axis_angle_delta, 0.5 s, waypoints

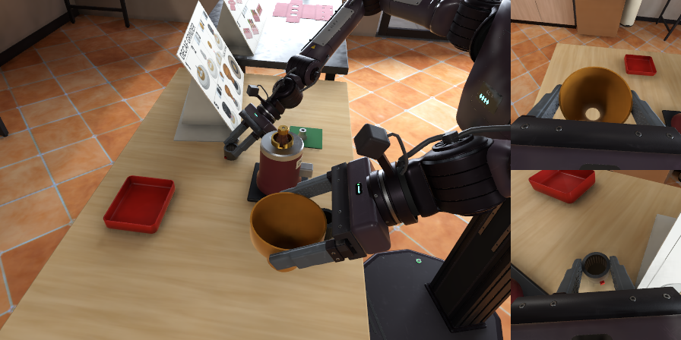R 627 -264 30, 75 27 -60, 34 -94 0, 41. L 604 228 284, 79 -24 -56, -29 -96 0, 94. Base. Camera 693 513 641, -12 -74 -67, -99 15 2

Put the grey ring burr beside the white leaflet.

right position: -0.6 -0.2 0.3; rotation: 0.72 -0.65 0.26 0.3; gripper: 5.8
left position: 0.0 0.0 0.0; rotation: 0.69 0.16 0.70 0.5; gripper: 8.8
base: 0.0 0.0 0.0
